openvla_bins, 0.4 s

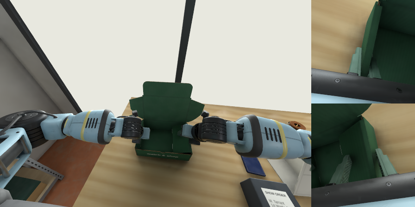R 148 159 522, -18 35 92, 96 27 9, 51. L -80 176 569, 4 41 91, 99 7 -7, 9. Base. Head 6 41. Camera 535, 0 -76 -65

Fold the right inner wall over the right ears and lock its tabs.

137 145 142 125 147 107 64 128 128 128 128 128 128 0 128 128 128 128 128
